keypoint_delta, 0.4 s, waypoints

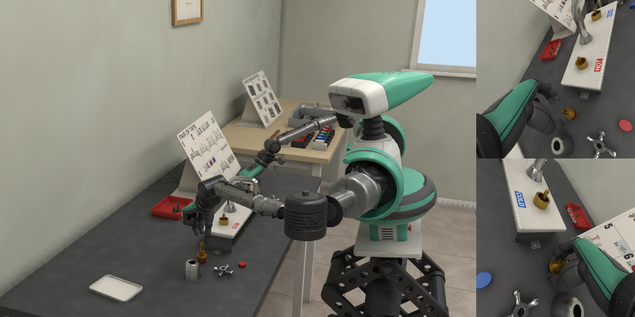R 59 791 1820, 0 100 0, -89 0 -45, 22, tips 14 28 124, 24 65 125, 6 64 125, -10 43 56, -22 42 51. L -90 714 1364, 0 100 0, 46 0 -89, 38, tips 15 -19 125, 23 -72 125, 6 -72 125, -10 -41 66, -21 -39 60. Base. Camera 812, 1 33 94, 100 -2 0

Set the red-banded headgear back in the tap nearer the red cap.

R500501500487499493514499506t501515496i499491497m500494498r500500500l500500500 L500511500499499504502499496t500498500i500500500m500499500r500500499l500500500
